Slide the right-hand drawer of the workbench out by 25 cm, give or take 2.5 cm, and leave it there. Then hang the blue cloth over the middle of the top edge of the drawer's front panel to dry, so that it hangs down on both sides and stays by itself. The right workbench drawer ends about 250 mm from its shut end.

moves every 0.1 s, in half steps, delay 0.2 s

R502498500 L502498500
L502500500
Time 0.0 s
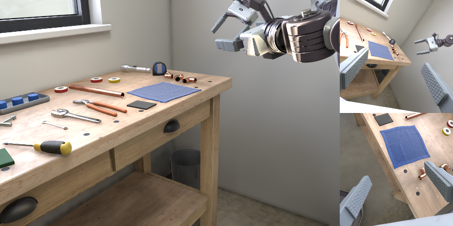C520 R551542564434574486444464575104e644486614 L541525440468508594590470533104e615553359

L502504498
Re501502496 L502510498e500512500
Re505506493 L504516499e498520502
R504496499e507508491 L504522501e496524501
Re507510491 L502524500e498526502
Re508512489 L502528498e498530502
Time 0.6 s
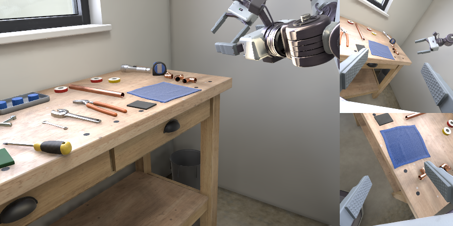C520 R551542564434574486444464575104e646487613 L541528440468508594590470533104e615557359

R502498500e508514487 L502534498e498534502
Re508514485 L502536500e498538502
Re508516485 L502538500e498540502
Re508518485 L502540500e500542500
Re508520485 L502542500e500542500
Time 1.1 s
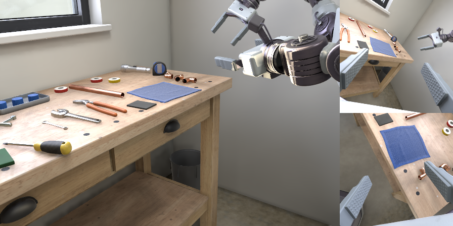C520 R551542564434574486444464575104e649491610 L541539440468508594590470533104e615566359

Re508518485 L504542499e500542500
Re506518485 L504542499e500542502
Re506518485 L502540500e498540502
Re506520485 L502536500e498538502
Re504520482 L502534500e496538501
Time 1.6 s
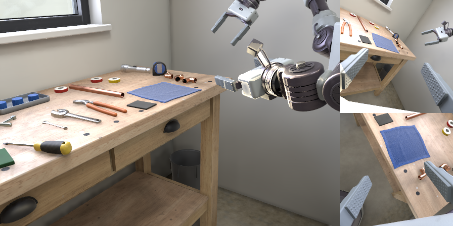C520 R551541564434574486444464575104e651496606 L541551440468508594590470533104e616578359

Re504518484 L502530500e496534501
R502500500e502514488 L502526500e498528502
Re501510490 L502522500e500522500
Re499508492 L502518500e500518500
L502512498e498510500
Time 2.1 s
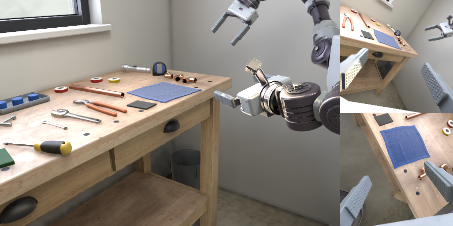C520 R551542564434574486444464575104e653501602 L541559440468508594590470533104e615586359

Le498506502
hold
hold
L501514524505496495497
L495530548512492487492
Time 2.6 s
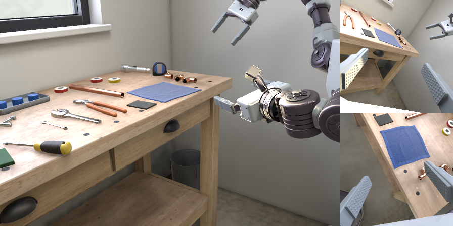C520 R551542564434574486444464575104e653502601 L541560439468508594590470533104e615588359

L493544570517490480500
L491552580519486476495
L490558587522484475500
L490556587524484475494
L488558585522486475500
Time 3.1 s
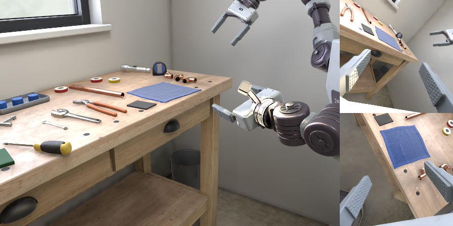C520 R551542564434574486444464575104e653502601 L538572458459501591578449536091e614605369

L488560585522486475494
L490560587522484475500
L490560587522484473494
L488558585522484475500
L488560585522484475494
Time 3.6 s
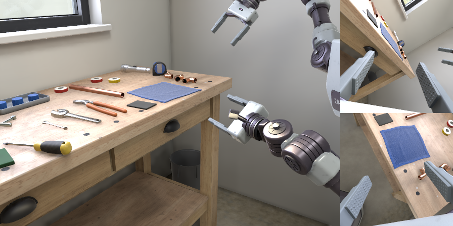C520 R551542565434574486444464575104e653502601 L535587479447495585560428533079e616625390

L489562583522484475500
L490562585522484475494
L487560583522484475500
L483560582522484473495e538532622
L473560579522484473500e530518619
